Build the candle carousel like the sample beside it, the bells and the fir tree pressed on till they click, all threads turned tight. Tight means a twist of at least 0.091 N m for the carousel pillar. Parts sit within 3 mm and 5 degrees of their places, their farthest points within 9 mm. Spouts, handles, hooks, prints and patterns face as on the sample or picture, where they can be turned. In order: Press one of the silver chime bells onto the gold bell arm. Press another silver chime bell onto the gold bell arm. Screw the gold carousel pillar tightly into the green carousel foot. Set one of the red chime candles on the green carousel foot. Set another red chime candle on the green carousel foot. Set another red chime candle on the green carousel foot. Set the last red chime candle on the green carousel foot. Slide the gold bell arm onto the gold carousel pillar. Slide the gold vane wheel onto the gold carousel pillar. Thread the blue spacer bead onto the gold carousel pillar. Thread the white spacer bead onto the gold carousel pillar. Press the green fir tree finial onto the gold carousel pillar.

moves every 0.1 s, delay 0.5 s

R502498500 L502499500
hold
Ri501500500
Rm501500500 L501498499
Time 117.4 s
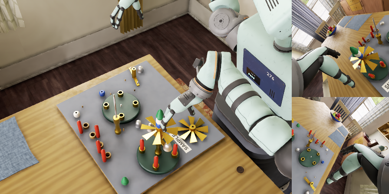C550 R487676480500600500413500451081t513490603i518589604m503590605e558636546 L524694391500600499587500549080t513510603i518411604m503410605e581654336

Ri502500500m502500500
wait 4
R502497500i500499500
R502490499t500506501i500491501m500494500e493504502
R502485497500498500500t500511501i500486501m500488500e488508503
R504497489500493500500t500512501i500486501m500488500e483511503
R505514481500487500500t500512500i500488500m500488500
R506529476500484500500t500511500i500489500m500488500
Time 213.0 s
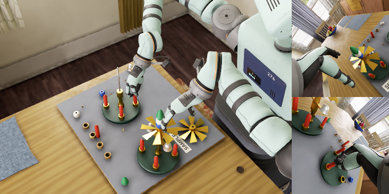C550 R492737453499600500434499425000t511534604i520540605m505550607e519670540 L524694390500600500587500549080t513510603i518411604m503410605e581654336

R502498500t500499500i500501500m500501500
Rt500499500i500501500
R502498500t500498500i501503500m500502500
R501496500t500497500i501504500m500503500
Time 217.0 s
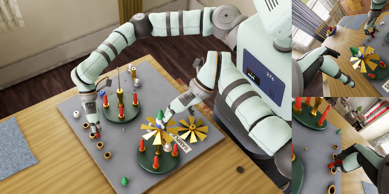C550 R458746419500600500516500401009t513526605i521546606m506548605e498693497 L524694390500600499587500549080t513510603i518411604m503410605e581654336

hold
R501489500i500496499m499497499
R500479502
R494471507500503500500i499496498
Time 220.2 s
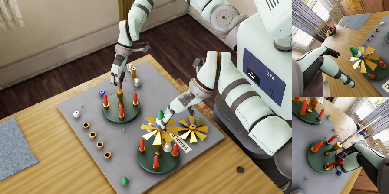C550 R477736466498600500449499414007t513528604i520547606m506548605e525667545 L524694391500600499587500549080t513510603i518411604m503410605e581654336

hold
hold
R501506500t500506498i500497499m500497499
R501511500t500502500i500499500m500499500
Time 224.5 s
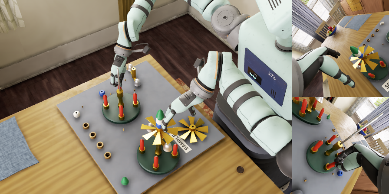C550 R476737466499600499449499414001t511532604i520543606m505548606e524668545 L525694390500600500587500549080t513510603i518411604m503410605e581654336

R501489500500501499500t501489500i499516500m500510499
R502482501499502498500t501490500i499515499m500509499
R505480513497505495500t501493500i500509500
R510483526494508492500
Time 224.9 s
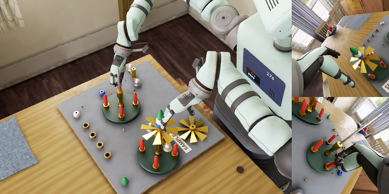C550 R476736466500600500449500414004t511530604i520544605m505549606e524668545 L524694391500600499587500549080t513510603i518411604m503410605e581654336

R513493535492510490500
R515503538492510489500
R515508537492510489500e524491510
R515511535492511490500
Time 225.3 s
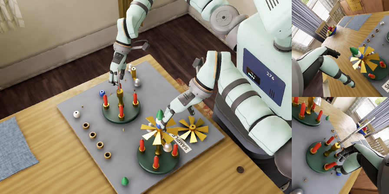C550 R476732466501600499447500415024t511521604i520558605m505558605e525666546 L524694391500600499587500549080t513510603i518411604m503410605e581654336

R514517532491510491500
R512522528492509492500
R508522518495507494500
R505518508497504496500
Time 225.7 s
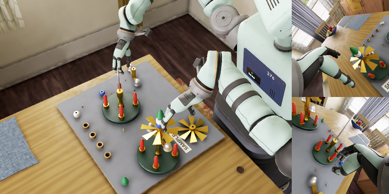C550 R482729480515598487436499423030t512518604i520561605m505561605e538657551 L524694391500600499587500549080t513510603i518411604m503410605e581654336

R502510502
hold
R502499499500500500500
R502498499
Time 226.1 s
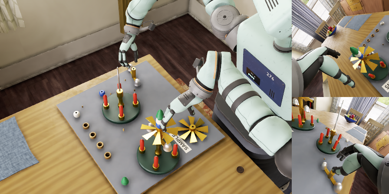C550 R488737494524593471425499434030t512518604i520561605m505561605e546657555 L524694391500600499587500549080t513510603i518411604m503410605e581654336

hold
R501499500t501502500i500497500m500498500
R500504499t501505500i500495500m500496500
R500509498i500495500m500496500
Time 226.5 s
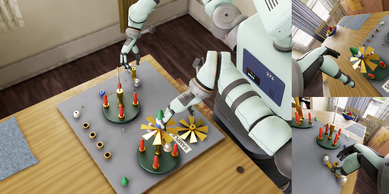C550 R489743496527591467422500437030t512518604i520561605m505561605e545660555 L524694391500600499587500549080t513510603i518411604m503410605e581654336

R501510499t500504500i500495500m500496500
R501508500t500503500i500495500m500496500
R501504500t500503500i500495500m500496500
Rt500503500i500494500m500496500
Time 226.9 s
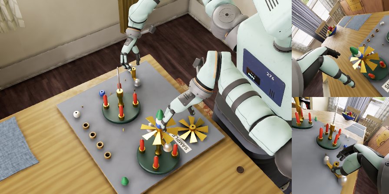C550 R489743496527591467422500437029t512518604i520560605m505560605e545660556 L524694391500600499587500549080t513510603i518411604m503410605e581654336

Rt500503500i500494500m500496500
Rt500501500i500500499m501496500
R501499500t500499500i499501499m501495500
Rt500504499i499495499m500499499
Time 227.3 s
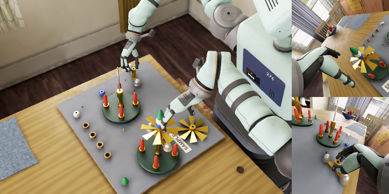C550 R489747495527591467422500437019t513523604i520554605m505555605e543663555 L524694391500600499587500549080t513510603i518411604m503410605e581654336

Rt501510497i499492498m499498498
Rt501513496i499491498m499497498
R502497499
R502489499t501512497m500496499
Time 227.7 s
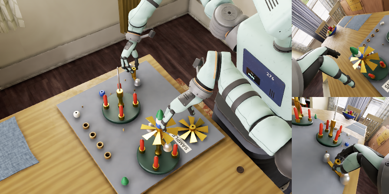C550 R489748495527591467422500437013t513525605i521550606m505551605e542663555 L524694391500600499587500549080t513510603i518411604m503410605e581654336

R501478499m500496498
R500465493501497501500t502512497i498492497m500495498
R498455486501494501500t503513496i498491497
R495452477501492501500t503515495i497490496m500494497
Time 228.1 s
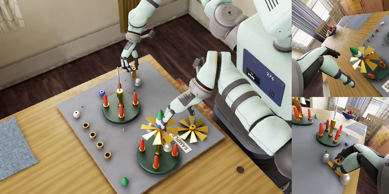C550 R488748496527591467422500437011t513526604i521549606m505550604e542663555 L524694391500600499587500549080t513510603i518411604m503410605e581654336

R493453471501492501500t503516495
R493455467501491501500
R493456465501489502500
R493457465501486502500
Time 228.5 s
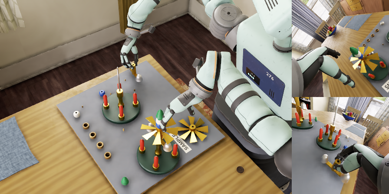C550 R488740494527591468424500435011t512526604i521549606m505550605e546661556 L524694391500600499587500549080t513510603i518411604m503410605e581654336

R492457465500485502500
R492457465500487502500
R493457465501488502500
R494459465501490502500e469495471
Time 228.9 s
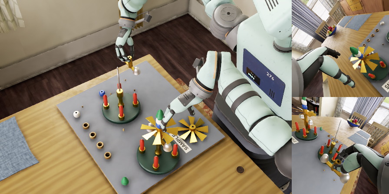C550 R485720483529592474433501426010t512526604i520549606m505550605e543659555 L524694391500600499587500549080t513510603i518411604m503410605e581654336

R494463467500492502500
R496478474500493502500
R498494483500495501500
R500499492500497501500t504516495
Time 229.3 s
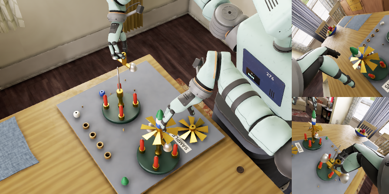C550 R481701468531593482450500414010t512526604i520549606m505550605e530660547 L524694391500600499587500549080t513510603i518411604m503410605e581654336

R501499498
hold
hold
hold
